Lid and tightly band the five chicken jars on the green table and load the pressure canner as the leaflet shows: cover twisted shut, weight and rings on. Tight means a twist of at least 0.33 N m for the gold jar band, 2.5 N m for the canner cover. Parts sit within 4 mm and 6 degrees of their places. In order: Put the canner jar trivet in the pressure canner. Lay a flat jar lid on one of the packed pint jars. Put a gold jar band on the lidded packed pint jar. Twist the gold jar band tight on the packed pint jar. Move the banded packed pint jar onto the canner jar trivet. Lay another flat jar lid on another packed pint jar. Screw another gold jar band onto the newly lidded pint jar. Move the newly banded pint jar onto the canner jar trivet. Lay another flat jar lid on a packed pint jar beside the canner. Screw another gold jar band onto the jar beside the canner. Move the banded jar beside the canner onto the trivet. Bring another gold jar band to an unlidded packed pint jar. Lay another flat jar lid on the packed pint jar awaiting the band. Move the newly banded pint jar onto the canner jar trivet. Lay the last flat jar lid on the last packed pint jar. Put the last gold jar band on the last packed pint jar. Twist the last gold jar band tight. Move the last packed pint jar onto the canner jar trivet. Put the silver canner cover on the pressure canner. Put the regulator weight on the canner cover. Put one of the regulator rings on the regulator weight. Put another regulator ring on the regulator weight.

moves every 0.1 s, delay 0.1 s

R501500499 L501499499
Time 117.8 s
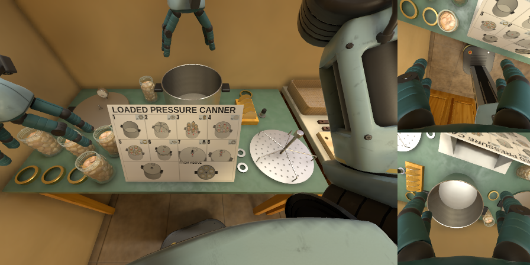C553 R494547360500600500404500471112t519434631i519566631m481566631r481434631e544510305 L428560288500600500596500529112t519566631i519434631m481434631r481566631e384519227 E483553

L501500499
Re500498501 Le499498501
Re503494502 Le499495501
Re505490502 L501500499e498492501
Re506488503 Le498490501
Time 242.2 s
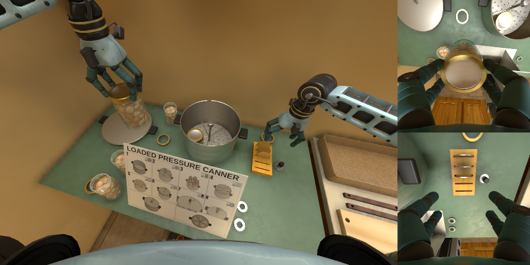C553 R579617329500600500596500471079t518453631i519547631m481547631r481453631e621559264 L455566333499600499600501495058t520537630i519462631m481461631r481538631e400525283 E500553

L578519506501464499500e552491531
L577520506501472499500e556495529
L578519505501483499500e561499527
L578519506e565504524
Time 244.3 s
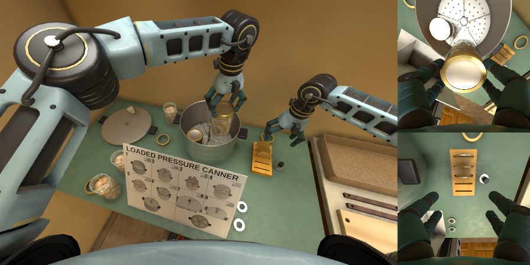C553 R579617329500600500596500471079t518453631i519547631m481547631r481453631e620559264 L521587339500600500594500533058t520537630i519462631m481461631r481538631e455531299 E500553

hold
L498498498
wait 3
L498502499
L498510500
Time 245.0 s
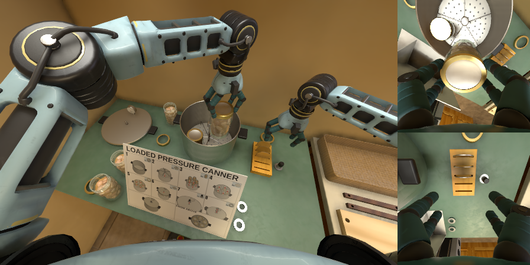C553 R579617329500600500596500471079t518453631i519547631m481547631r481453631e620559264 L521587339500600500594500533058t520537630i519462631m481461631r481538631e455531299 E500553

L498524500
L498538500
L499550500
L499558499
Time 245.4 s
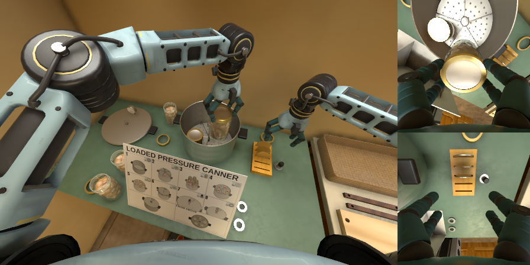C553 R579617329500600500596500471079t518453631i519547631m481547631r481453631e620559264 L521597339500600500594500533058t520537630i519462631m481461631r481538631e455536300 E500553

L499563498
L499563498
L498559498
L498553498
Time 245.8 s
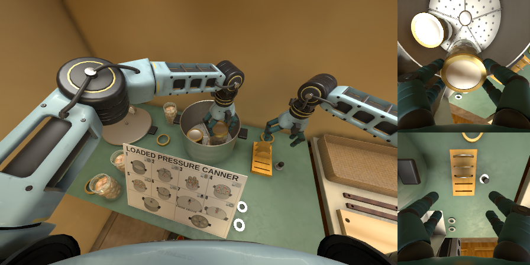C553 R579617329500600500596500471079t518453631i519547631m481547631r481453631e620559264 L521620340500600500594500533058t520537630i519462631m481461631r481538631e456548302 E500553

L499542497
L499530498
L499517498
L499510498t499482497i500529494m500530494r500471494
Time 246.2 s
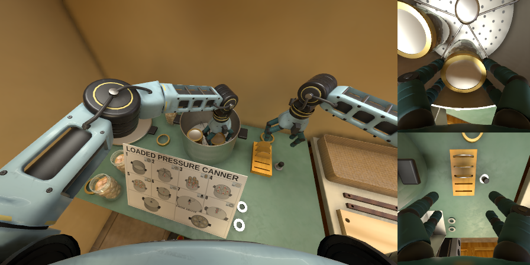C553 R579617329500600500596500471079t518453631i519547631m481547631r481453631e620559264 L521635339500600500594500533058t520537630i519462631m481461631r481538631e458555301 E500553

L499504498t500494499i500510499m500510499r500490499
Lt500501500i500499500m500499500r500501500
Lt500503500i500497500m500497500r500503500
Lt500504500i500495500m500495500r500504500
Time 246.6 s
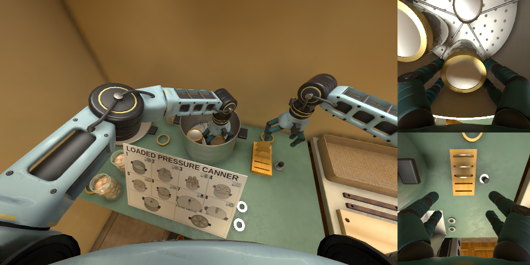C553 R579617329500600500596500471079t518453631i519547631m481547631r481453631e620559265 L521636340500600500594500533063t520540630i519460631m481459631r481541631e459556302 E500553

Lt499507500i500493500m500493500r500507500
Lt499506501m500495500
Lt499503501i500497500m500498500r500503500
hold
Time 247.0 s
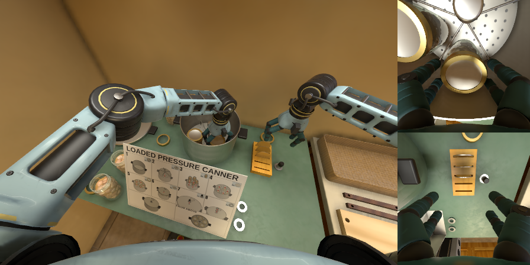C553 R579617329500600500596500471079t518453631i519547631m481547631r481453631e620559264 L521637339500600500594500533076t519546631i519454631m481454631r481546631e459556302 E500553

hold
R499507499 L499490499
R499517498 L499478499t500501500i500499500m500499500r500501500
R499535497 L499461499
R499549497 L499450499
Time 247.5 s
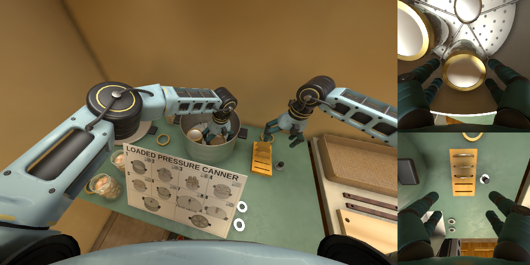C553 R579623329500600500596500471079t518453631i519547631m481547631r481453631e620560265 L521630340500600500594500533076t519547631i519454631m481454631r481547631e457552302 E500553

R499558497 L498452499e496472499
R499560496 L498461499e499479499
R500549497 L499477498
R499536497 L499489498
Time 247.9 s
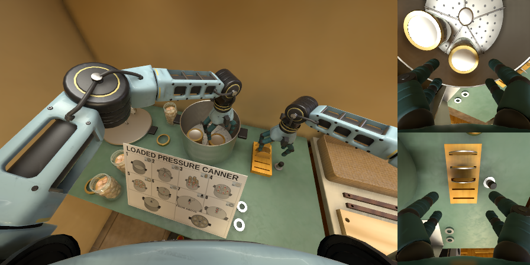C553 R579642328500600499596500471079t518453631i519547631m481547631r481453631e618566266 L521617340500600500594500533077t519547631i519454631m481453631r481547631e456544302 E500553

R499519498
hold
R499501499
L499499499
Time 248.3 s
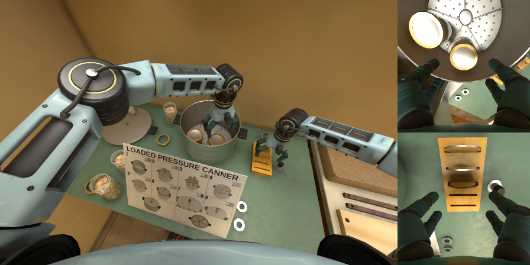C553 R579647328500600500596500471079t518453631i519547631m481547631r481453631e618568267 L521616340500600500594500533077t519547631i519454631m481453631r481547631e456544302 E500553

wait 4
R498499499
hold
hold
hold
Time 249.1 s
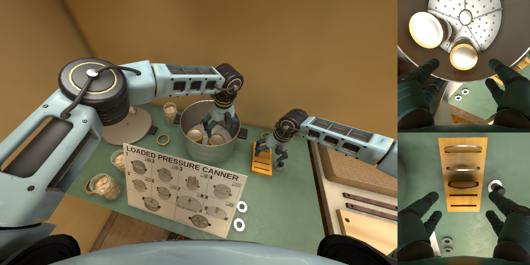C553 R579648328500600500596500471079t518453631i519547631m481547631r481453631e617568267 L521616340500600500594500533077t519547631i519454631m481453631r481547631e456544302 E500553

R499506500
R499515501
R500528501
R500535501
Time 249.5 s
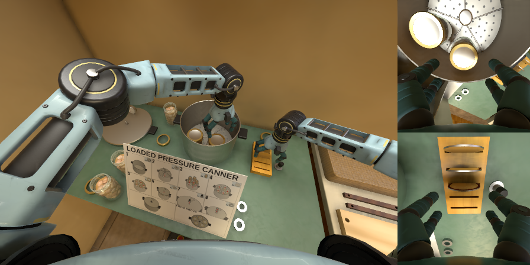C553 R579654329500600500596500471079t518453631i519547631m481547631r481453631e616569268 L521616340500600500594500533077t519547631i519454631m481453631r481547631e456544302 E500553

R500531500
R500521499
R500510498
hold
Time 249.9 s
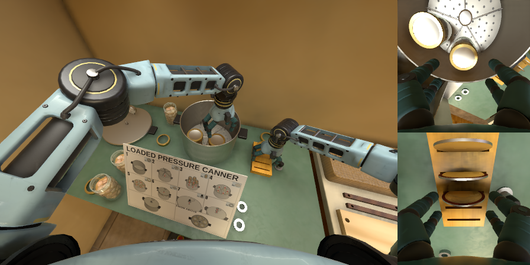C553 R579661329500600500596500471079t518453631i519547631m481547631r481453631e614573269 L521616340500600500594500533077t519547631i519454631m481453631r481547631e456544302 E500553

hold
R499500499t500505500i500495500m500494500r500505500
Rt500501500i500498500m500498500r500502500
Rt500501500i500497500m500497500r500503500
